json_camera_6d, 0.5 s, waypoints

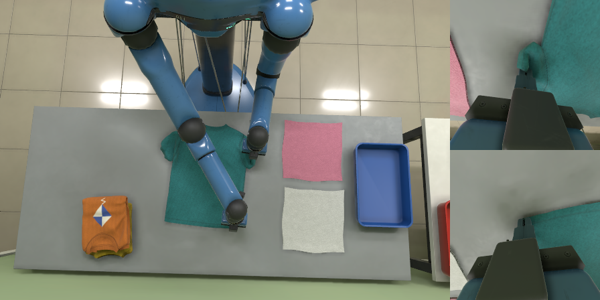R 32 305 1404, -4 43 90, -99 -12 1, 3. L 114 17 1454, -2 29 96, -99 -12 2, 2. Base. Camera 1452, 1 -17 -99
{"right": {"position": [0.032, 0.305, 1.404], "rotation": [-0.112, 0.893, -0.436, -0.993, -0.117, 0.015], "gripper": 0.003}, "left": {"position": [0.114, 0.017, 1.454], "rotation": [-0.119, 0.950, -0.289, -0.993, -0.120, 0.015], "gripper": 0.002}, "base": [0.000, 0.000, 0.000]}

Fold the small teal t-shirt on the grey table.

{"right": {"position": [0.029, 0.303, 1.403], "rotation": [-0.116, 0.893, -0.436, -0.993, -0.114, 0.031], "gripper": 0.002}, "left": {"position": [0.112, 0.015, 1.444], "rotation": [-0.117, 0.933, -0.339, -0.993, -0.120, 0.012], "gripper": 0.002}, "base": [0.000, 0.000, 0.000]}
